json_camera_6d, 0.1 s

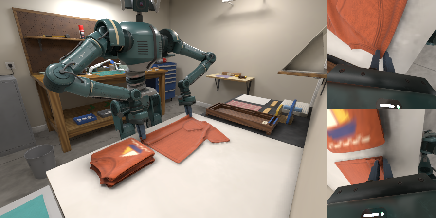R -104 136 776, 20 97 13, -69 4 73, 12. L 174 40 1048, 20 97 14, -69 4 72, 12. Base. Camera 430, 1 -94 -35
{"right": {"position": [-0.104, 0.136, 0.776], "rotation": [-0.699, 0.234, -0.675, -0.687, 0.041, 0.726], "gripper": 0.012}, "left": {"position": [0.174, 0.040, 1.048], "rotation": [-0.695, 0.244, -0.676, -0.690, 0.036, 0.723], "gripper": 0.012}, "base": [0.000, 0.000, 0.000]}

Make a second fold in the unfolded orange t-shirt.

{"right": {"position": [-0.103, 0.136, 0.777], "rotation": [-0.699, 0.234, -0.676, -0.687, 0.041, 0.725], "gripper": 0.026}, "left": {"position": [0.174, 0.040, 1.047], "rotation": [-0.695, 0.244, -0.676, -0.690, 0.036, 0.723], "gripper": 0.026}, "base": [0.000, 0.000, 0.000]}
